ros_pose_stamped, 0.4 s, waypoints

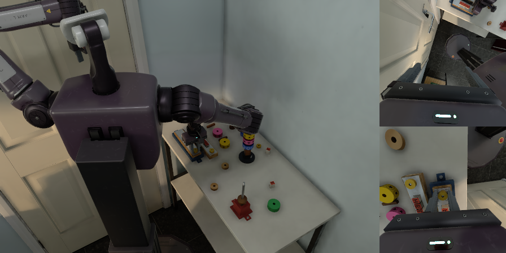R 368 -236 49, 1 0 -100, -45 89 0, 24. L 323 140 584, 0 0 -100, -70 -71 0, 110. Base. Camera -707 -281 1227, 72 4 -69, 1 -100 -5
right_pose: {position: {x: 0.3683, y: -0.2357, z: 0.0492}, orientation: {x: -0.230, y: 0.973, z: 0.001, w: 0.003}}
right_gripper: {position: 0.0239}
left_pose: {position: {x: 0.3231, y: 0.1396, z: 0.5843}, orientation: {x: 0.925, y: -0.381, z: -0.002, w: 0.000}}
left_gripper: {position: 0.1100}
base: {forward: 0.0000, left: 0.0000, turn_left: 0.000}

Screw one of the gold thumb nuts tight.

right_pose: {position: {x: 0.3685, y: -0.2352, z: 0.0485}, orientation: {x: 0.216, y: 0.976, z: 0.000, w: 0.002}}
right_gripper: {position: 0.0000}
left_pose: {position: {x: 0.3228, y: 0.1393, z: 0.5845}, orientation: {x: 0.925, y: -0.381, z: -0.002, w: 0.000}}
